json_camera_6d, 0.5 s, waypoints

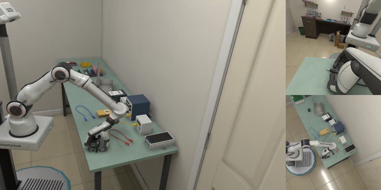R -287 352 1413, -4 100 4, -99 -3 -13, 10, tips 25 44 155, 25 89 157, 9 61 105, -14 57 94, -30 56 85. Base. Camera 962, 9 -89 -44
{"arm": {"position": [-0.287, 0.352, 1.413], "rotation": [0.132, 0.040, -0.990, -0.991, -0.031, -0.133], "gripper": 0.010, "thumb": [0.025, 0.044, 0.155], "index": [0.025, 0.089, 0.157], "middle": [0.009, 0.061, 0.105], "ring": [-0.014, 0.057, 0.094], "little": [-0.030, 0.056, 0.085]}, "base": [0.000, 0.000, 0.000]}

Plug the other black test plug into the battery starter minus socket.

{"arm": {"position": [-0.287, 0.354, 1.413], "rotation": [0.134, 0.042, -0.990, -0.990, -0.031, -0.135], "gripper": 0.001, "thumb": [0.024, 0.050, 0.154], "index": [0.025, 0.082, 0.156], "middle": [0.009, 0.061, 0.104], "ring": [-0.014, 0.057, 0.094], "little": [-0.030, 0.056, 0.085]}, "base": [0.000, 0.001, 0.000]}
